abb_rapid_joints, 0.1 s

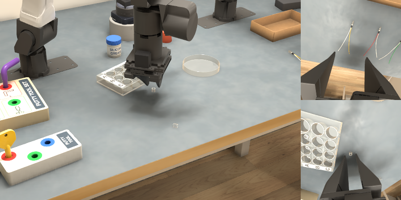R joints 29 9 117 54 89 80, 290 -117 828, 0 2 -100, 77 64 1, 24. L joints 1 26 75 81 90 -1, 398 295 912, -3 -1 -100, 4 100 -1, 75. Camera 1064 -676 1386, -69 49 -54, 57 82 2
T_ROB_R: MoveAbsJ [29.4,9.0,116.7,53.7,88.9,79.8], vmax, fine, tool0;
T_ROB_R: g_MoveTo 23.8;
T_ROB_L: MoveAbsJ [0.9,26.2,74.5,80.9,89.6,-1.4], vmax, fine, tool0;
T_ROB_L: g_MoveTo 75.0;

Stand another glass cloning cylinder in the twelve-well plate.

T_ROB_R: MoveAbsJ [33.6,7.2,117.1,53.6,95.9,84.1], vmax, fine, tool0;
